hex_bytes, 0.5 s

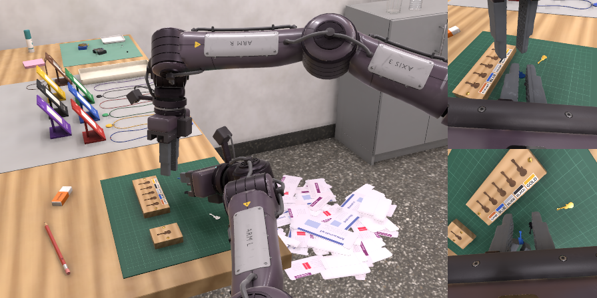R -137 507 865, -8 98 -18, 32 20 93, 24. L -93 515 836, -63 35 69, 77 16 62, 9. Camera 567, -2 48 88, 100 4 0

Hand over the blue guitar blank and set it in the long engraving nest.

96B96376E684B245ACC728016E8875A68787590F15
